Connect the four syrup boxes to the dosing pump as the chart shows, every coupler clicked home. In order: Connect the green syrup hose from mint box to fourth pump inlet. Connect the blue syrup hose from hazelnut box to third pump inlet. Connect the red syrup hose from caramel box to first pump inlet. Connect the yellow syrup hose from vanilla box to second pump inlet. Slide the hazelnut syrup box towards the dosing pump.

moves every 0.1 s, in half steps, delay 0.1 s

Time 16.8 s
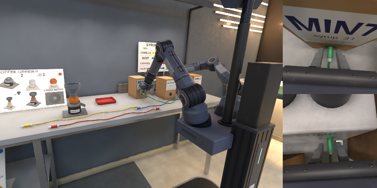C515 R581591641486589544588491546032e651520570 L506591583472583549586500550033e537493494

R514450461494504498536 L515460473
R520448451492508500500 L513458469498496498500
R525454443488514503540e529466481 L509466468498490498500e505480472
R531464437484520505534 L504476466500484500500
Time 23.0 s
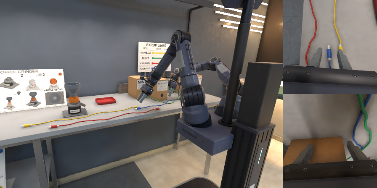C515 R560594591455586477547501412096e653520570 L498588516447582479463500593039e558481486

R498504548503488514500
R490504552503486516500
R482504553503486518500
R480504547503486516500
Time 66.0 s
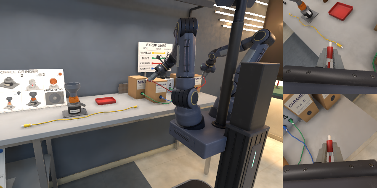C515 R642551585497584554597516481014e680477488 L519549520427568503538537585014e555471448

B500445500
B500453500
B500461499
B500470499
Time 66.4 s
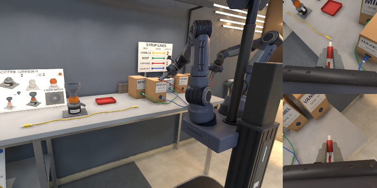C515 R662551595497584554597516481014e701477499 L539549530427568503538537585014e576471459

B500480500
B500490500
hold
hold
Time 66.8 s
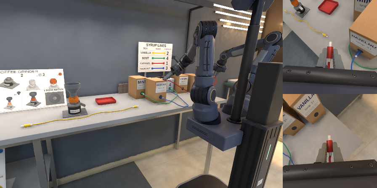C515 R668551598497584554597516481014e710477503 L545549533427568503538537585014e584471463

hold
hold
hold
hold
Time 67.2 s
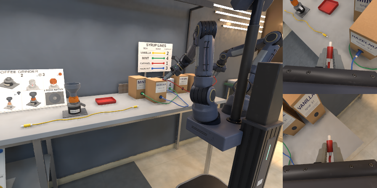C515 R668550598497584554597516481014e710477503 L545549533427569503538536585014e584471463

hold
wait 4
R494502502500498500500 L500494510500504500500
R486506509500496500500 L503490526498508500500
R477510517500490502500 L506484548498512498500
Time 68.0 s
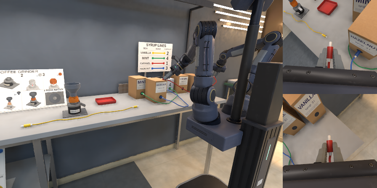C515 R667551598497584554597516482014e710477504 L545548535427569504539536584014e584471463

R467516525502486504500 L509476570496518498500
R461520530502486504500 L512470584496524498500
R457522532502484502500 L512468592496526498500
R455522534502482504500 L512472592496526498500
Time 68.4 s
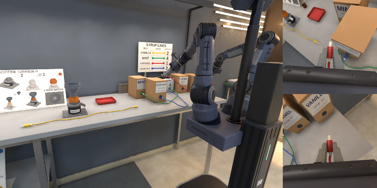C515 R660555605490583554598518491014e706476511 L547543551430570512552539576014e587472471

R453522534502482504500 L512482596496526498500
R455520534502482504500 L512498594496526498500
R455522532502482504500 L512514592496526498500
R455522534502484504500 L514526591496526498500
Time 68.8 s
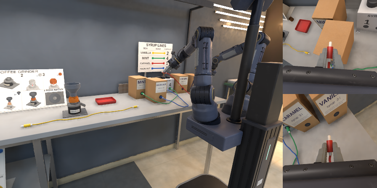C515 R650560613480582553598520505014e700476522 L550541573434572522566541563014e590475483

R455520532502484504500 L514534589496526498500
R453520532500482504500 L512540590496526498500
R455522532500482502500 L512544586496522498500
R455522532502482502500 L507552578496518502500
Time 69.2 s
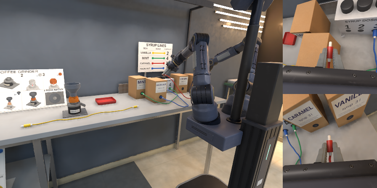C515 R640565621471582550596523518014e695478533 L553549593440574531577542548014e591481498

R455520532502484504500 L505560568496512508500
R455520532502484504500 L503570560495506512500
R455522534502482504500 L502578554493502514500
R459520530502484504500 L500574546493502512500
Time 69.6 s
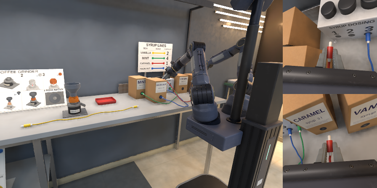C515 R630571629463580547592524530014e691483544 L554564608438571532577549540014e593493513

R465516524502486504500 L498564538495500512500
R473510515502490502500 L499542526498500508500
R482506511500494502500 L499526516498500506500
L498510506
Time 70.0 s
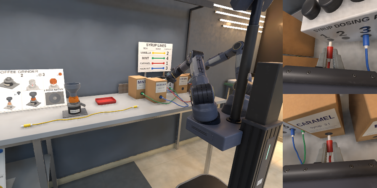C515 R623575634457579544588526539014e690489553 L554576617432568529573556538014e597507525

hold
L500498496
hold
hold
L500498498
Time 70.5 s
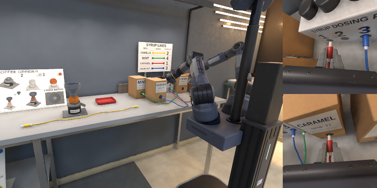C515 R623575634457579543588526540014e690490554 L554577617432567529573557538014e597509527

hold
R498502498 L496502496
R492516498 L488512495
R486534499500500498500 L476528495
R480554501 L462548494
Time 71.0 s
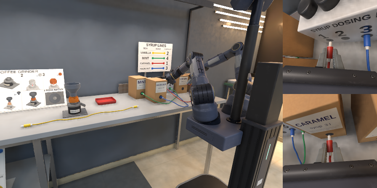C515 R622578635457579543588526540014e689490555 L552579617432567529573557538014e597509527

R478562503 L454554492
R478552505 L460546496
R484536505 L472530501
R488516509 L482512507
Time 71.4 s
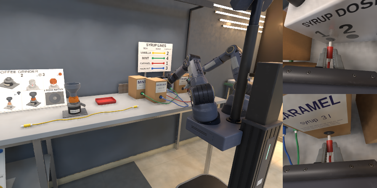C515 R618589636457580543588526540014e684495562 L544589616432567529573557538014e594514530

R493502512 L488502511
R493498512 L491498512
R493498514 L491498512
R491498516 L487498517
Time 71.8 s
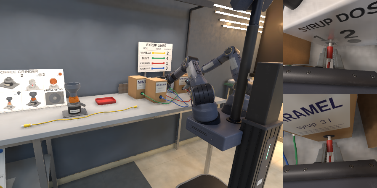C515 R616591639457579543588526540014e682498564 L542591619432567529572558538014e592517532

R489500521 L485500521
R489500519 L485500519
R489500519 L483500521
R489502521 L481502521
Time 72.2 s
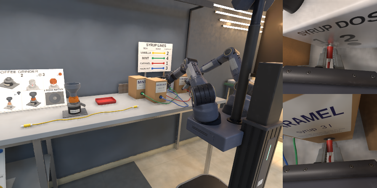C515 R615591640458580542588526540014e681500566 L541591620432568527572558538014e590521533

R487504521 L479504521
L479506521
R491506512 L479508517
R491504514
